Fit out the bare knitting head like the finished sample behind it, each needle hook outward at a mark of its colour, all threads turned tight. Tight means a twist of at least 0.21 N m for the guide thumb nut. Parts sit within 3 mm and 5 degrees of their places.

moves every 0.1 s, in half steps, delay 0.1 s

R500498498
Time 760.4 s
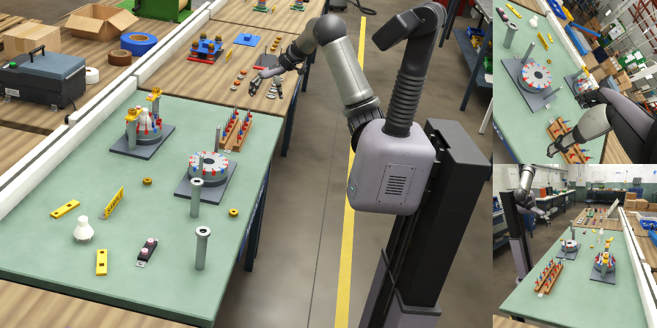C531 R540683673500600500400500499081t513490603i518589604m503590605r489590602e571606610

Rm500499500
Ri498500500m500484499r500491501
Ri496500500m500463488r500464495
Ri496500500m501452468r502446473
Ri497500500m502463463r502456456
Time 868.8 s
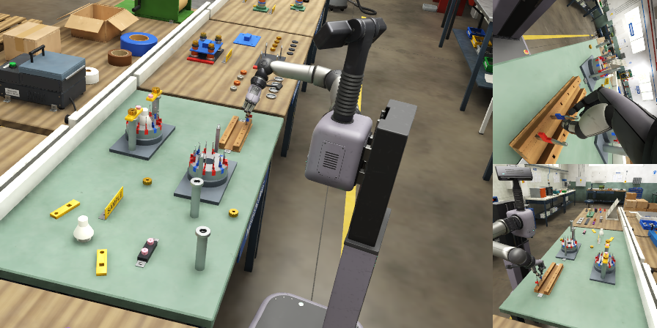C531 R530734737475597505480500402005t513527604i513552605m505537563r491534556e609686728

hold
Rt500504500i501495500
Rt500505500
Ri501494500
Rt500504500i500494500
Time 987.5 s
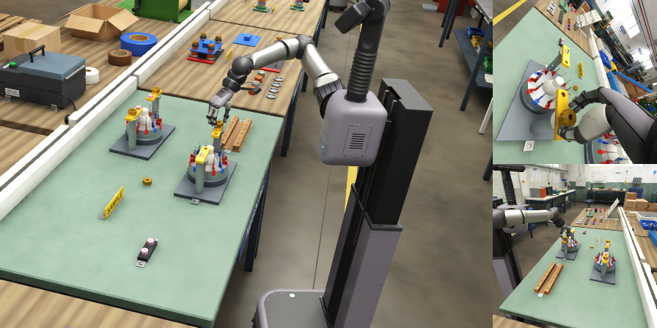C531 R502709665501600500436501424035t513515604i520563605m506563605r492534555e571658732

R500500498500382500500
R500498496498378500500
R501498494498374500500
R501498494498374502500
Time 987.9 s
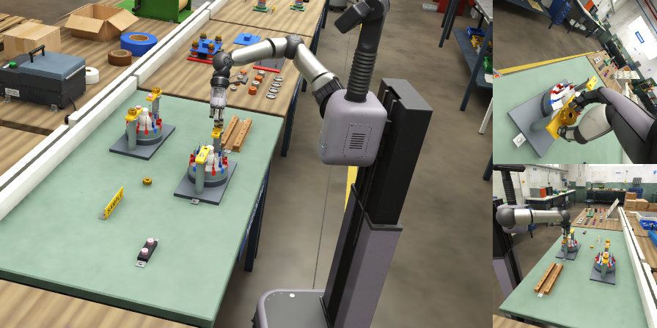C531 R502709666501600501504501400035t513515604i520563605m506563605r492534555e562657728

R501498494498374502500e417496432
R502498496500374500500
R502498498500374500500
R502498498500374500500
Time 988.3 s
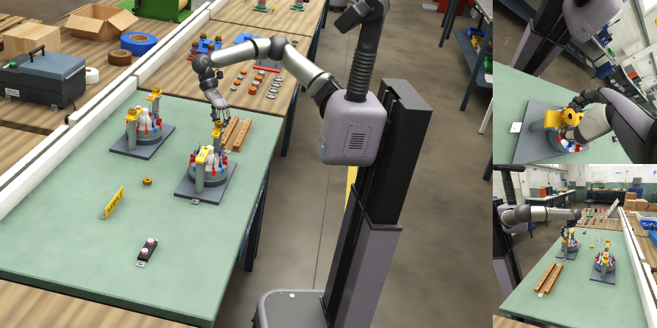C531 R502709665500600500575500433035t513515604i520563605m506563605r492534555e547656716

R502498498500374500500
R502498498500380500500
R502498498502416500500
R502498498502458500500
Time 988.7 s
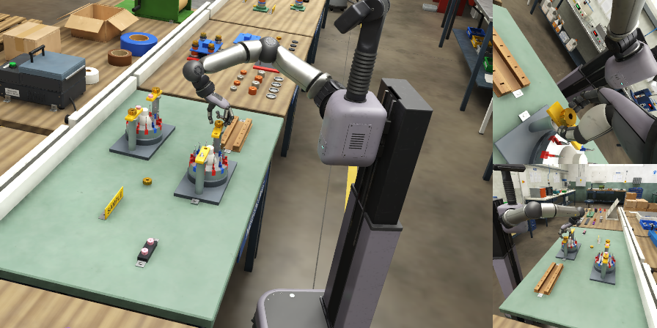C531 R502709665500600499600500504035t513515604i520563605m506563605r492534555e538654703

hold
R502498498500498500500
hold
Rt500503500i500497500m500497500
Rt500505500i500495500m500495500
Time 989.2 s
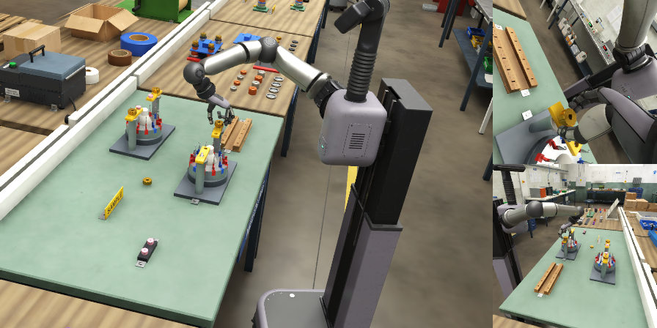C531 R502709665500600500599500515035t513515604i520563605m506563605r492534555e537654701

R502500498500502500500t500505500i500495500
Rt500505500i500495500m500495500
R502498498500504500500t500504500i500499500m500495500
R500498498500510500500i499498499m500499499
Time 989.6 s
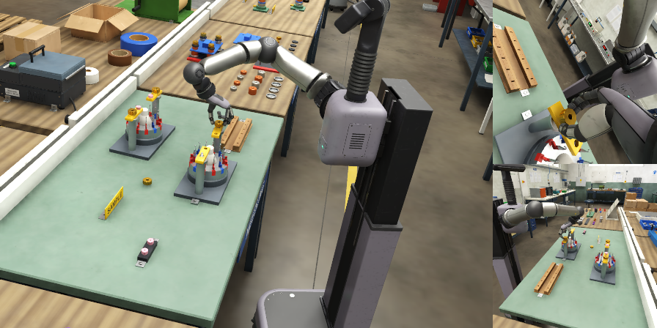C531 R502709665500600500599500515027t513519605i520559605m506559605r492534555e537654701

R500498498500522500500t501514496i499493498m499494498r500500498e503508510
R500500498500554500500t502524492i498488497m499489496
R502500498500590500500t503527490i498486496m499487495r500500497
R502498498500614500500t504526490i498484496m500486495
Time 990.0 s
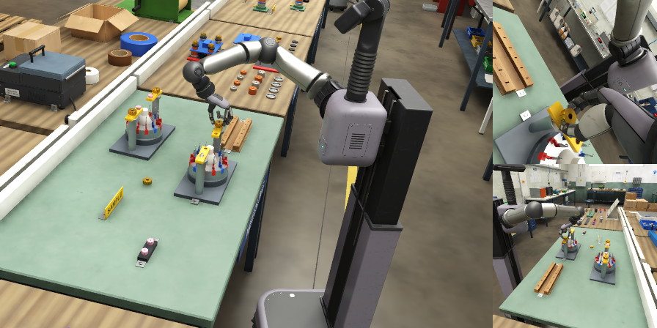C531 R502709665500600500600500500023t512522604i520558605m505558605r492534554e538655703

R502498498500624500500t504526490r500500498
R502498498500626500500r500500498
R502498498500626500500r500500498e572514578
R500498498500624500500
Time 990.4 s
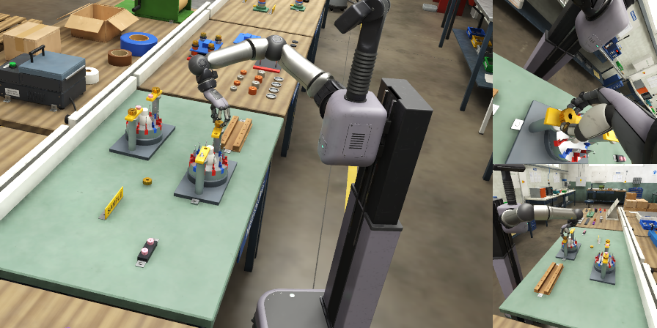C531 R502709665500600500573500431022t512522604i521557605m506557605r492534552e546655714

R500500498500624500500i497486495r500500498
R500500498500624500500
R500500498500624500500
R500500498500620500500r500501498
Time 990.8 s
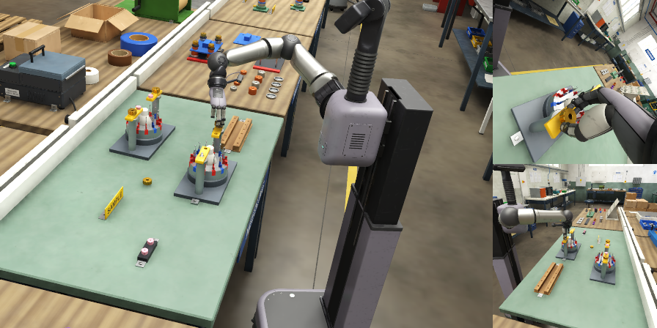C531 R502709665500600501502501400022t512522604i520557605m506557605r492534549e561658727

R500498498498614502500e557504527
R500498496498610502500
R500500496498610500500e520490504
R500500498500610500500t505527489r500501499e496494496
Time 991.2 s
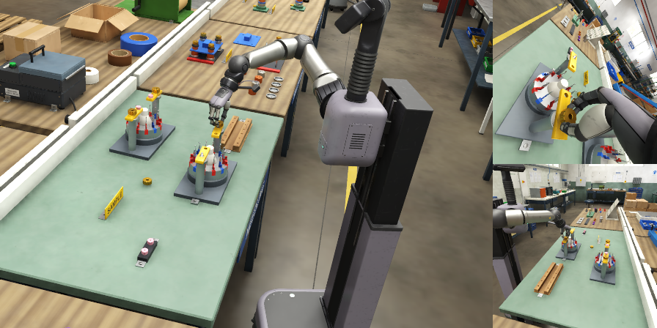C531 R502709665500600500435500424022t512522604i520557605m506557605r492535548e571658732

R498498498500614500500e475490487
R498498498500620500500
R498498498500624500500e440432441
R498498498500626502500
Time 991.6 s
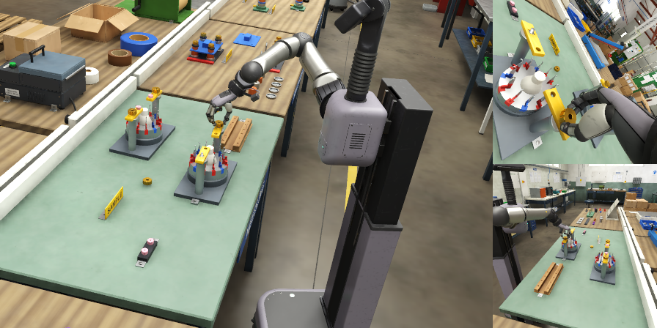C531 R502709665501600500403501476022t512522604i520557605m506557605r492536547e569654730

R498498498500626502500
R498498498500626502500
R498498498502626500500
R498498498500626500500
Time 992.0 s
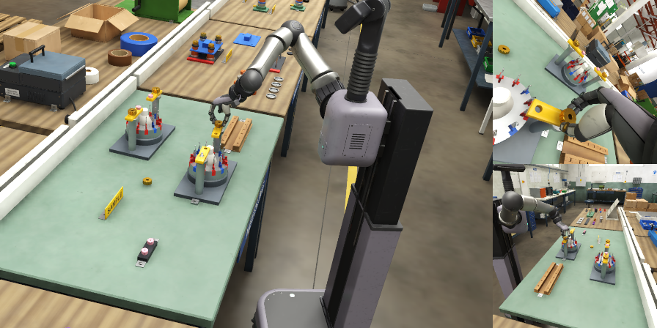C531 R502709665500600499420501560022t513522604i520557605m506557605r492536547e556640714

R500498498500626500500
R500500498500626500500
R500500498500626498500e467484414
R500498498500614500500e484474414
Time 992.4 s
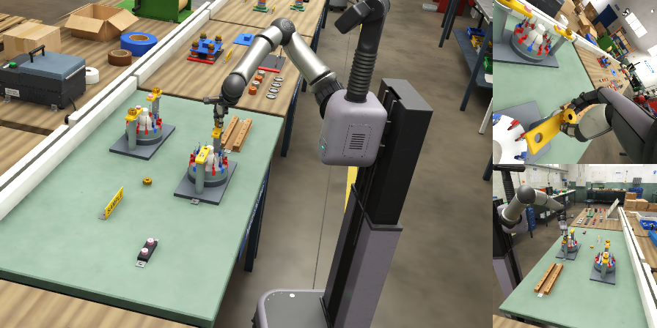C531 R502710665500600500486500599022t512522604i520556605m506557605r492536547e546635697

R500498498500574500500
hold
hold
hold
